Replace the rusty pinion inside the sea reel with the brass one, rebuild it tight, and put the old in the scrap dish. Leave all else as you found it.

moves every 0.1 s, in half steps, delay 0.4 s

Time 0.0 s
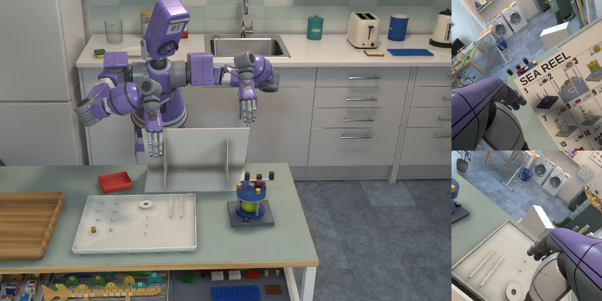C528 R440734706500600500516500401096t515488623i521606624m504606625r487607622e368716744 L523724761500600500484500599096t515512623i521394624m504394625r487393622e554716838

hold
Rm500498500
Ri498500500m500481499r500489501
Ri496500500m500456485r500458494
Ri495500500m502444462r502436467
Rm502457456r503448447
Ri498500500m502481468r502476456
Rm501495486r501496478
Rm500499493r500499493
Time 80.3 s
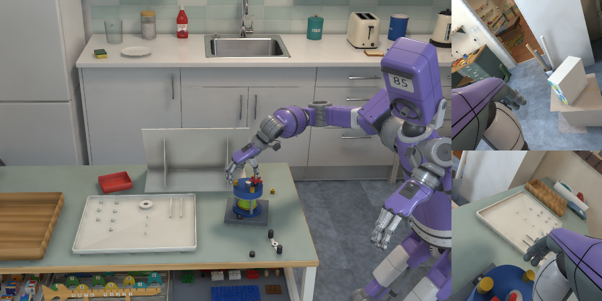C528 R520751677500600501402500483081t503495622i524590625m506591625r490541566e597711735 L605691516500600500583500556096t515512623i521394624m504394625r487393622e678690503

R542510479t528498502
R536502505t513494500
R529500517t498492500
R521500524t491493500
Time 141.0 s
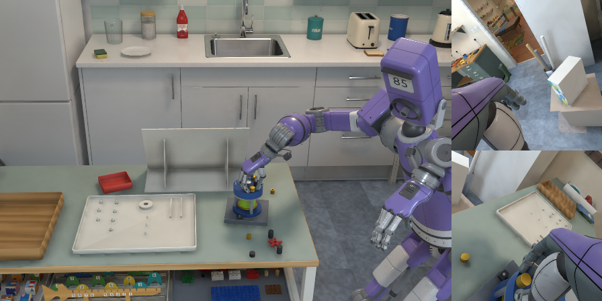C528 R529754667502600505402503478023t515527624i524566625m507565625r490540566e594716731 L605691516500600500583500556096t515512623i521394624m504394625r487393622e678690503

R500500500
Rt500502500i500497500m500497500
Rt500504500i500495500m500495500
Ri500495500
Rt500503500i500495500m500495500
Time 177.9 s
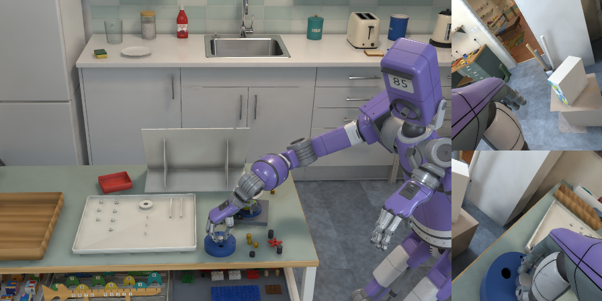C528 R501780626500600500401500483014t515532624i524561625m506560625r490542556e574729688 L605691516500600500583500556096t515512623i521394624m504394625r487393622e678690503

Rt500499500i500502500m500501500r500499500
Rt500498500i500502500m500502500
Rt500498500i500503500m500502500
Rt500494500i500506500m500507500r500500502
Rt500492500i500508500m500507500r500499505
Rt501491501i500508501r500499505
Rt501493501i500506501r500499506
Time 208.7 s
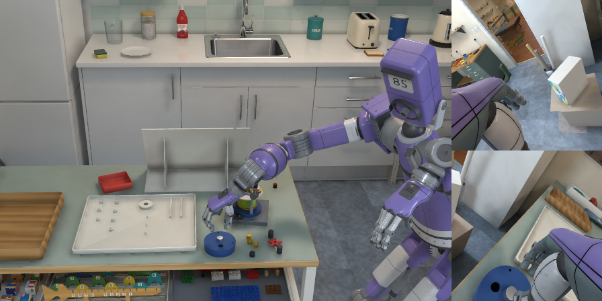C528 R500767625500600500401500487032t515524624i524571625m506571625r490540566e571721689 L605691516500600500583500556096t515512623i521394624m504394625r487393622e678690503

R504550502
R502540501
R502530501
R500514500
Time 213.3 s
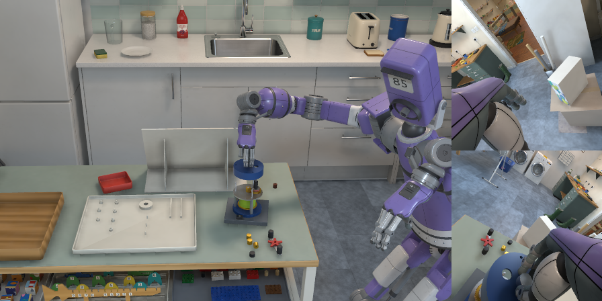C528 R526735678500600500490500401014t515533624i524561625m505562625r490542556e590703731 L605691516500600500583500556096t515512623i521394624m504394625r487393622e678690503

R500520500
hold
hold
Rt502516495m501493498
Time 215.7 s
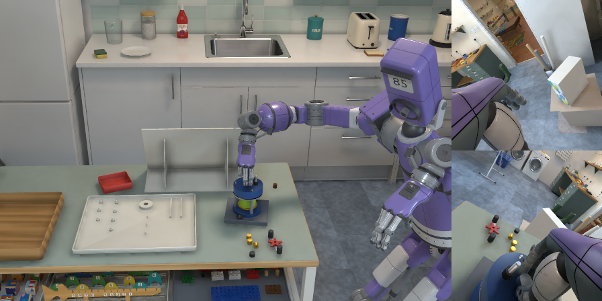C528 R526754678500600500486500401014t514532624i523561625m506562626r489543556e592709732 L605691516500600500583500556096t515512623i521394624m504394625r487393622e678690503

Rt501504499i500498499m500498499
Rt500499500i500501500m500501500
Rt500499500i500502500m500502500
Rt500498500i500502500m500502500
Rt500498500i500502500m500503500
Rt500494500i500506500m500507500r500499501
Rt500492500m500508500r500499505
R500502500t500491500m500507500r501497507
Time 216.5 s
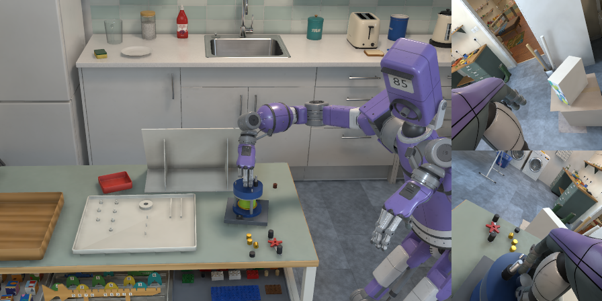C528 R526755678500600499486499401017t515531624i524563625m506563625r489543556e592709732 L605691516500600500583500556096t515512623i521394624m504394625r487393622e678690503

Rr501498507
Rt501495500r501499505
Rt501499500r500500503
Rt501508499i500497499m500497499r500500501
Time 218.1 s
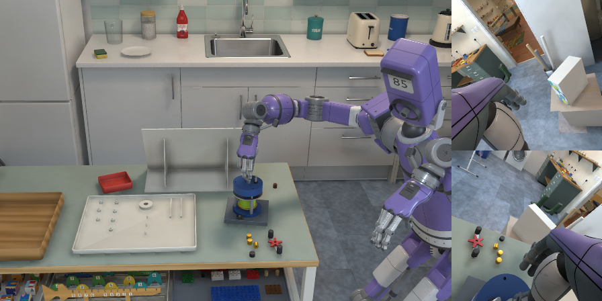C528 R526741671500600501472501404035t514521625i524571626m506570626r490540566e591704733 L605691516500600500583500556096t515512623i521394624m504394625r487393622e678690503

R501570431499576502500
R501588453499576502500
R500600473499568502500
R499598488499554502500
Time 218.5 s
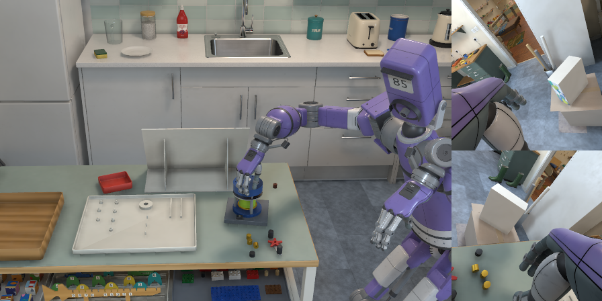C528 R526745650501600501432501427031t515524624i524570626m506570626r490540566e586708726 L605691516500600500583500556096t515512623i521394624m504394625r487393622e678690503

R500578500500530500500e505534478
R502558501
R499528502
R502512501
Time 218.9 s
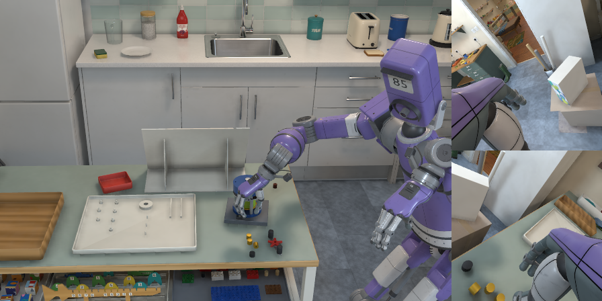C528 R526764639500600500403500474031t515524624i524570626m506570626r490540566e581719715 L605691516500600500583500556096t515512623i521394624m504394625r487393622e678690503

hold
hold
R499518502t500502500i500498500m500497500
R501536503t500504499i499497499m500497499
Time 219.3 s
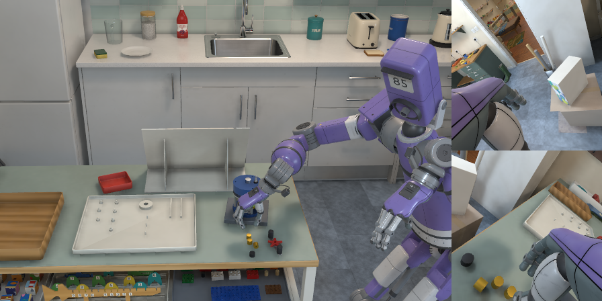C528 R526774639500600500402500483031t515524624i524570626m506570626r490540566e582724712 L605691516500600500583500556096t515512623i521394624m504394625r487393622e678690503

R504548502t500501500i500498500
R502550501t500504499i500497499m500497499
R499542502t500509498i500495499m500495498r500500497
R500528500t500501500i500499500m500499500r500500501
R500514500t500497501i500502501m500502501r500500501
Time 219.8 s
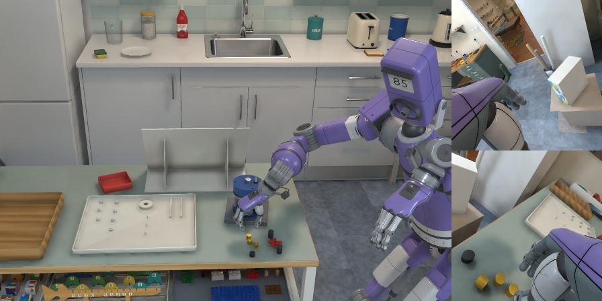C528 R526777639500600500402500483028t515525624i524568625m506568626r490540566e583726712 L605691516500600500583500556096t515512623i521394624m504394625r487393622e678690503

hold
hold
hold
Rt500505500i500494500m500495500
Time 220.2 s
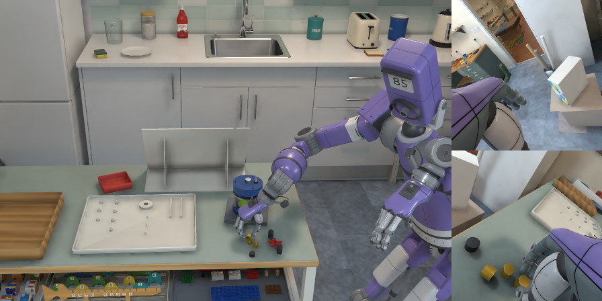C528 R526785639500600500402500483018t515531623i524564624m506564624r490540564e585729711 L605691516500600500583500556096t515512623i521394624m504394625r487393622e678690503

hold
Ri500494500m500495500
Rt500504500i500495500m500495500
Rt500504500m500496500
hold
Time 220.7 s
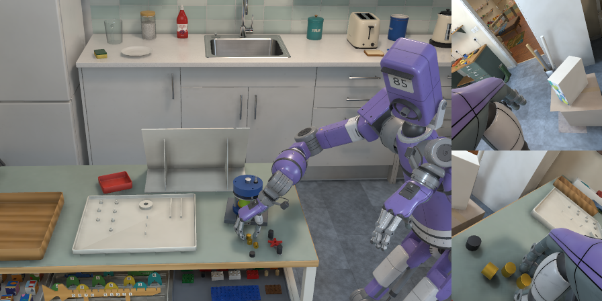C528 R526786639500600500402500483024t515527624i524566626m506566625r490540566e585730711 L605691516500600500583500556096t515512623i521394624m504394625r487393622e678690503

Rt500502499i499497499m500499499
Rt500507497i499495498m500497498r500500498
Rt501512496i499493497m499495497r500500497
hold
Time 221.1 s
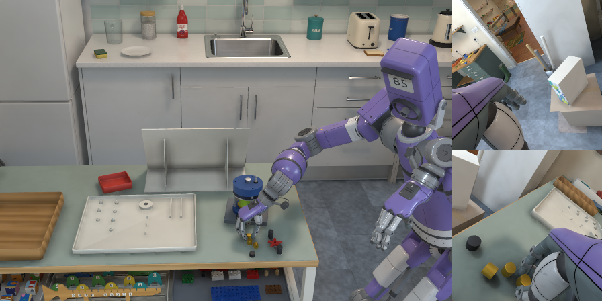C528 R526786639500600500402500483013t515532624i524560626m506560626r490540566e585730711 L605691516500600500583500556096t515512623i521394624m504394625r487393622e678690503

Rm500495498r500500497
Rr500500497
Ri498494498
Rr500500497
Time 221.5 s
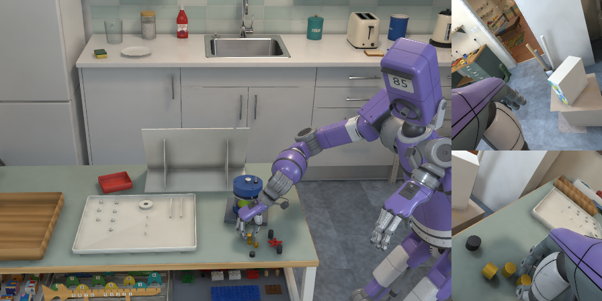C528 R526786639500600500402500483010t515534624i524558625m506559625r490540564e585730711 L605691516500600500583500556096t515512623i521394624m504394625r487393622e678690503

hold
R500488500502492501500r500501497
R500464500502478501500
R500434500500460500500e491452531
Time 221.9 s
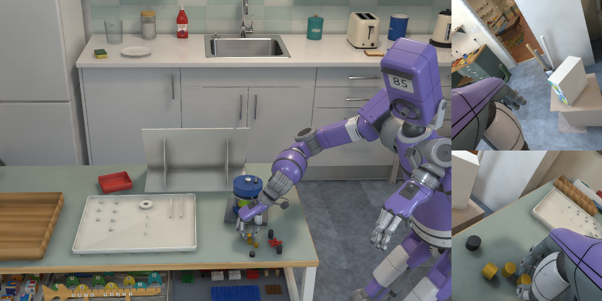C528 R526786639500600500402500483009t515534624i524558625m507559625r490540561e585730711 L605691516500600500583500556096t515512623i521394624m504394625r487393622e678690503

R499410502500442500500r500501498e491434540
R498396504500430500500
R497390510498424499500
R494392521499418497500
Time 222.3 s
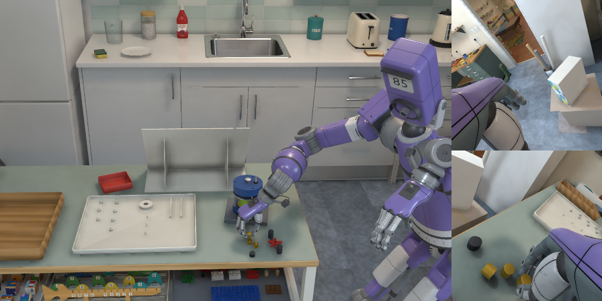C528 R526783639500600501403500476009t515534624i524558625m507559625r490541558e584728713 L605691516500600500583500556096t515512623i521394624m504394625r487393622e678690503

R487396536501414498500
R482410554501414498500
R477432573499416497500
R472452591499418497500
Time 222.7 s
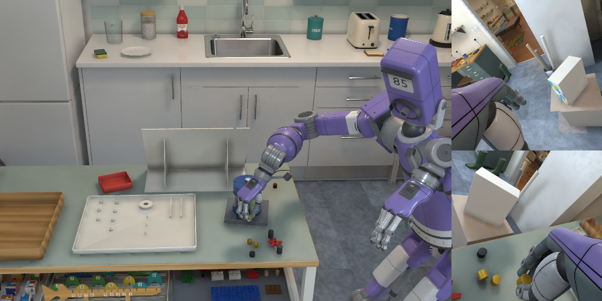C528 R526764640500600501424500435009t515534624i524558625m507559625r490542556e583714720 L605691516500600500583500556096t515512623i521394624m504394625r487393622e678690503

R469468601498422499500
R469480601498426499500
R469492601501428498500
R476508584501434498500
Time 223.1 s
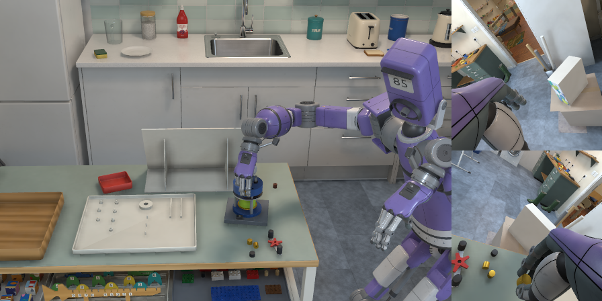C528 R524747649500600501467501406009t515534624i524558625m507559625r490542556e581706722 L605691516500600500583500556096t515512623i521394624m504394625r487393622e678690503

R486528551501446498500
R495534524503462499500
hold
R501506503503496499500
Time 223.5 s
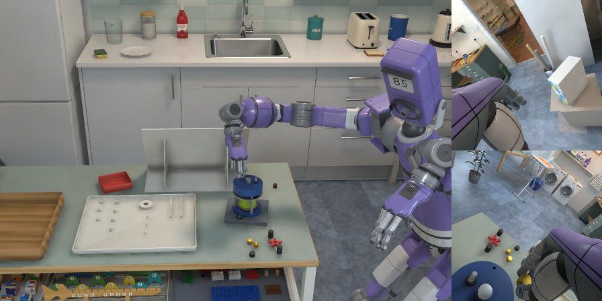C528 R517741669499600500521500402009t515534624i524558625m507559625r490542556e575702714 L605691516500600500583500556096t515512623i521394624m504394625r487393622e678690503

hold
hold
R504482488500510500500
R506466474500524500500
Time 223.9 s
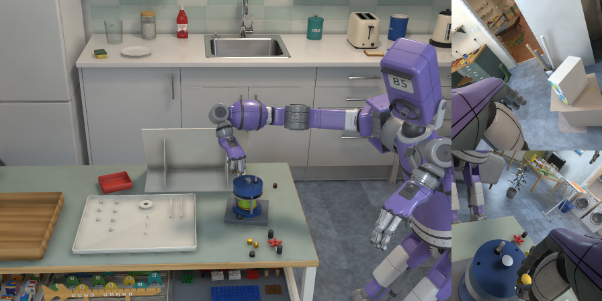C528 R514745679499600500552500415009t515534624i524558625m507559625r490542556e570701704 L605691516500600500583500556096t515512623i521394624m504394625r487393622e678690503

R515472452502546501500e532508561
R522492428500566500500e542516573
R529508411500578500500
R531516402498582499500
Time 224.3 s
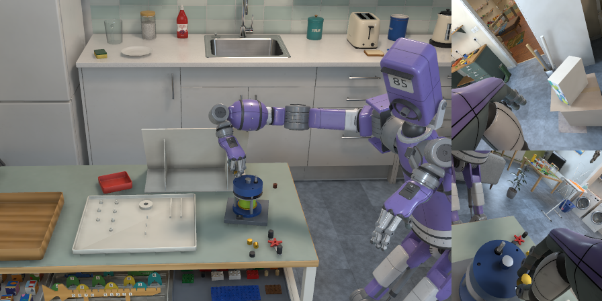C528 R515744678500600500551500414009t515534624i524558625m507559625r490542556e570701705 L605691516500600500583500556096t515512623i521394624m504394625r487393622e678690503

R532528400497584501500
R530538405497586501500
R524554425497586501500
R519574440499588502500t502511497r499501500e508538497
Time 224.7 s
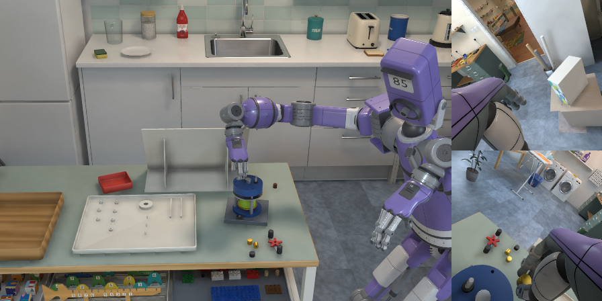C528 R519741665500600502511502401009t515534624i524558625m507559625r490542556e578703717 L605691516500600500583500556096t515512623i521394624m504394625r487393622e678690503

R512588459498588504500e505554485
R508602470498590504500
R504606484498588504500
R502608492499582502500
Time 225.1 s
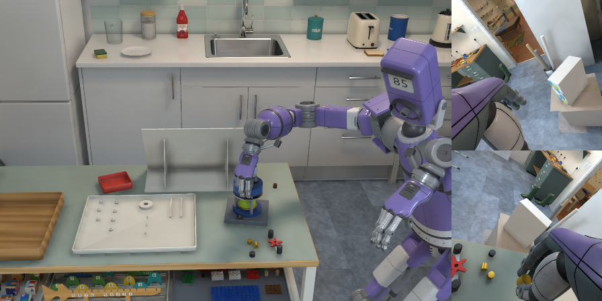C528 R525749646501600502452502412009t515534624i524558625m507559625r490542556e582707723 L605691516500600500583500556096t515512623i521394624m504394625r487393622e678690503

R499596497499562502500
R500576500502532501500
R499550502
R499534502
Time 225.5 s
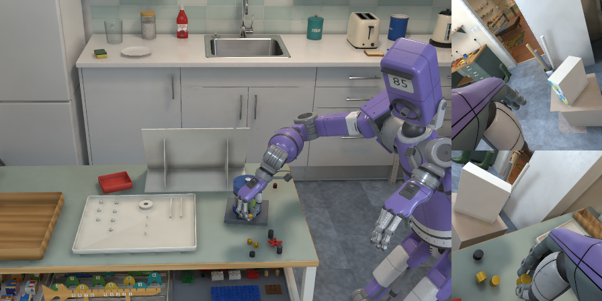C528 R527769640501600501410501456009t515534624i524558625m507559625r489543556e583719718 L605691516500600500583500556096t515512623i521394624m504394625r487393622e678690503

R499520502
R500508500
hold
hold
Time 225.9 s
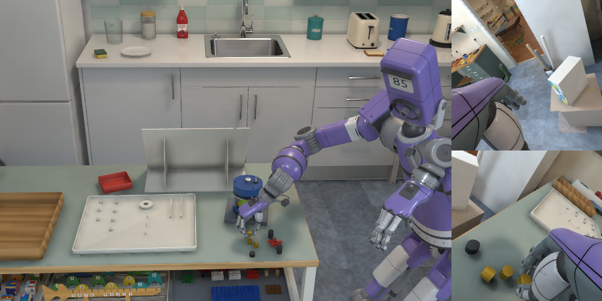C528 R527783639500600500401501483009t516534624i524558625m507559625r489543556e584729711 L605691516500600500583500556096t515512623i521394624m504394625r487393622e678690503

Rt501506498i500497499m500498499
R500504500t501500500i501500500m500499500
Rt500499500i500501500m500501500
Rt500498500i499502500m500502500
Rt500498500i499503500m500503500
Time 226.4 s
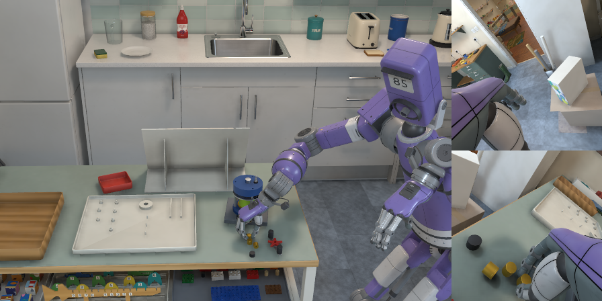C528 R527787639500600501401500483009t515534624i524558625m507558625r489543556e584730711 L605691516500600500583500556096t515512623i521394624m504394625r487393622e678690503

R502504501500500500500t500497500i500504500m500503500
Rt500490500i500511500m500510500r500498504
Rt500487500i500514500m500511500r500499505
Rt500486500i500514500m500508500r501499505
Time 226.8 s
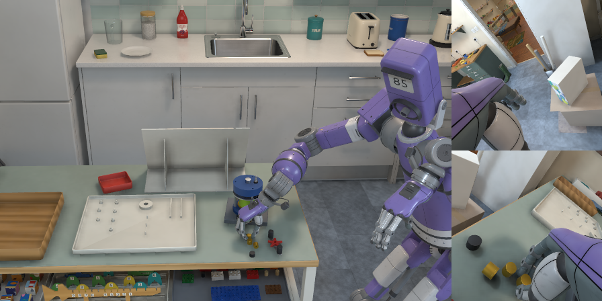C528 R526787639500600501402500483012t515533624i524559625m507560625r489543556e584730711 L605691516500600500583500556096t515512623i521394624m504394625r487393622e678690503

Rt500489500i500510500r501499506
Rt500493501m500500501
Rt500501501m500501501r500499504
Rt500509500i500498501m500499500r500500501
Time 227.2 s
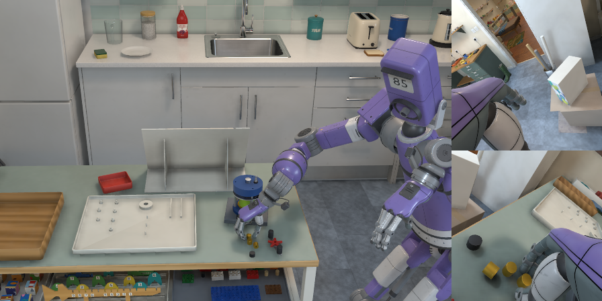C528 R527787639500600500401500483027t515527624i523568625m507568625r489542559e585730711 L605691516500600500583500556096t515512623i521394624m504394625r487393622e678690503

Rt501515498i500494500m500497499r500500498
R499502502t501517497i500492499m500495498r500500497
R499500502m500495499r500500497
R500486500500494500500t499493502i500498501m500503501r500500503
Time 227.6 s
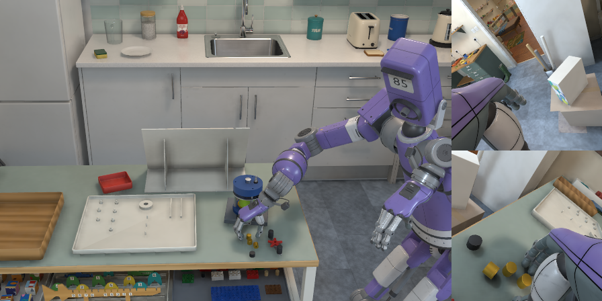C528 R527787639500600500402500483042t515517624i523577625m507571625r490541564e585730711 L605691516500600500583500556096t515512623i521394624m504394625r487393622e678690503

R500466500500484500500e493474514
R498440499500474500500t499490502i500501501m500504501
R499418502500462500500r500500501
R499404502498454499500
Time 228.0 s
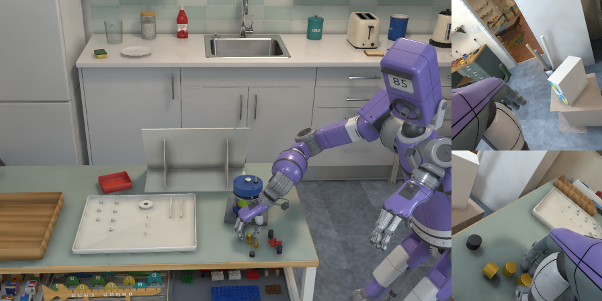C528 R527787639500600501401500483023t516532622i524571624m507568624r490541563e585730711 L605691516500600500583500556096t515512623i521394624m504394625r487393622e678690503

R501398507498450499500
R500398513501448498500
R499400524501444498500
R497410541501442498500
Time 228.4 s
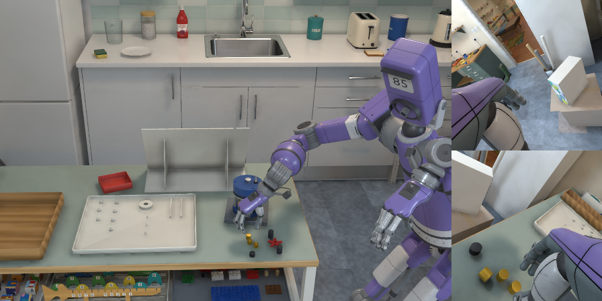C528 R527776639500600501406500466033t515523624i524571626m507571625r490541566e583723715 L605691516500600500583500556096t515512623i521394624m504394625r487393622e678690503

R497422563498442499500
R497438581498444499500
R496458592498446499500
R496474597501446498500
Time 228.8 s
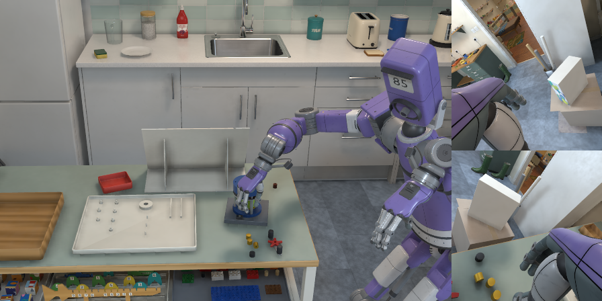C528 R527755642500600501425501433033t515523624i524571625m507571625r490540566e583711722 L605691516500600500583500556096t515512623i521394624m504394625r487393622e678690503

R498486597501446498500
R498492584501450498500e505486507
R499498564500460500500e496494498
R499500542500474500500e496500496
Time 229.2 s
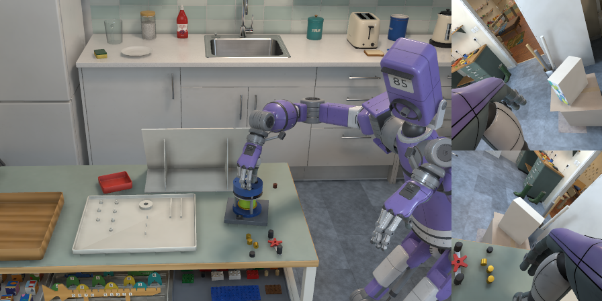C528 R526742655500600500453500412033t515523624i524571625m507571625r490540566e588704729 L605691516500600500583500556096t515512623i521394624m504394625r487393622e678690503

R500502518501488498500e496500496
hold
hold
hold
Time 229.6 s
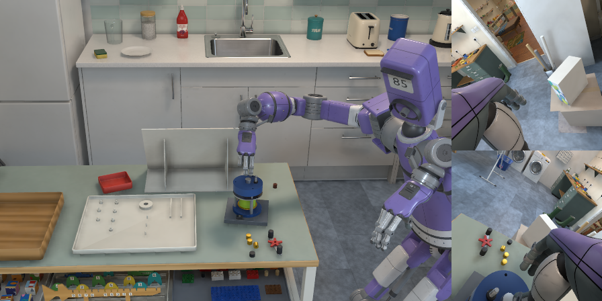C528 R526739675500600499491499400033t515523624i524571625m507571625r490540566e589702731 L605691516500600500583500556096t515512623i521394624m504394625r487393622e678690503

R498518499502500501500t500501500i500499500m500499500
R498536499
R498550499502502501500
R499550502
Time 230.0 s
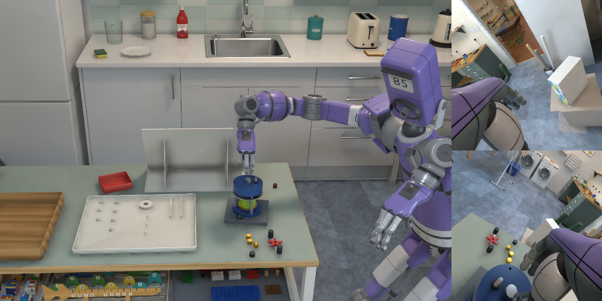C528 R526739677500600500496500400033t515523624i524571625m507571625r490540566e589702731 L605691516500600500583500556096t515512623i521394624m504394625r487393622e678690503

R500542500
R500528500
R500514500
hold
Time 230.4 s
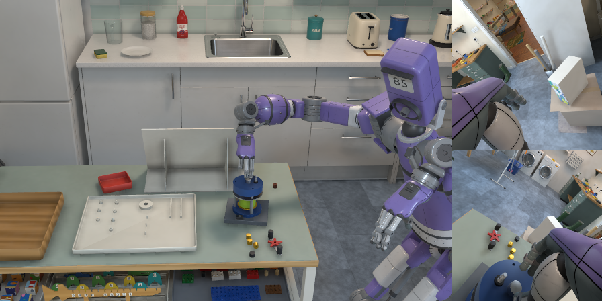C528 R525745677500600501496501400032t515523624i523570625m507570625r490540566e589704731 L605691516500600500583500556096t515512623i521394624m504394625r487393622e678690503

R499504502
hold
Rt500502500i500497500m500498500
Rt500508500i500492500m500492500
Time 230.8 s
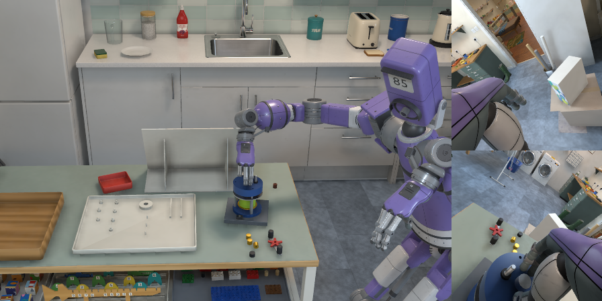C528 R525751677500600501495501400031t515524624i524569625m507570625r490540566e590706731 L605691516500600500583500556096t515512623i521394624m504394625r487393622e678690503

Rt500511500i500488500m500488500
Rt500511500i500489500m500489500
Rt500503499i499499499m500500499r500500499
Rt501510497i499498498m499500498r500500497
Rt502516493i498495496m499497496
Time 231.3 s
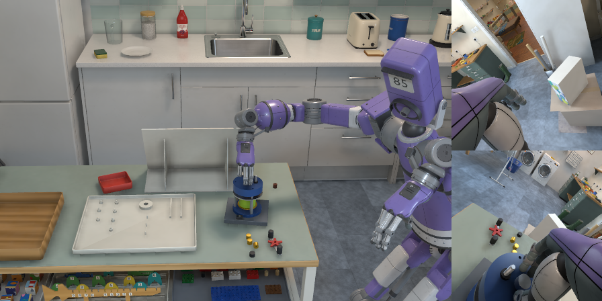C528 R525751677500600500495500400023t515528624i524566626m507565625r490540566e590706730 L605691516500600500583500556096t515512623i521394624m504394625r487393622e678690503

Rt502515494r500500497
Rt502516495i499490498m500493498r500500497
Ri499490498
Rr500500497
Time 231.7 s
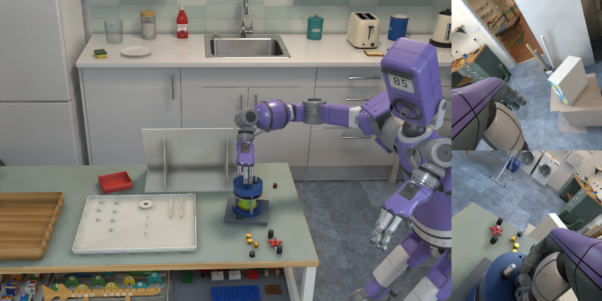C528 R525751677500600501495501400016t515531624i524563625m506562624r490541564e590706730 L605691516500600500583500556096t515512623i521394624m504394625r487393622e677690503

Rt502517495r500500497
hold
Rr500501497
R500500500
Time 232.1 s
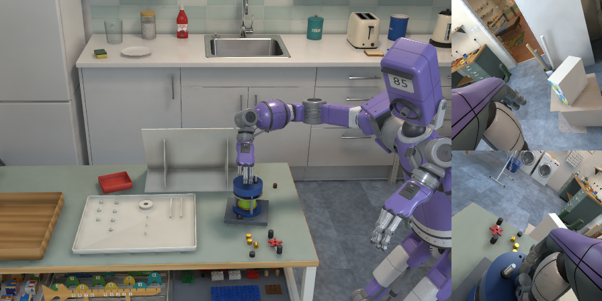C528 R525751677500600501495501400014t515532624i524561625m506560624r490541561e590706730 L605691516500600500583500556096t515512623i521394624m504394625r487393622e678690503

R500498500499500497500
R501498503498506499500r500501499
R502498505500512500500
R502498505
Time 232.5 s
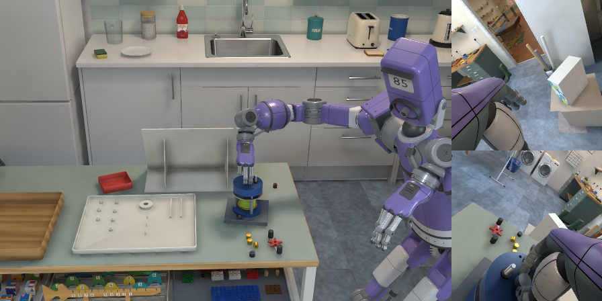C528 R525751677500600501495501400014t515532624i524561625m506560624r490541558e590706730 L605691516500600500583500556096t515512623i521394624m504394625r487393622e678690503

hold
hold
hold
hold
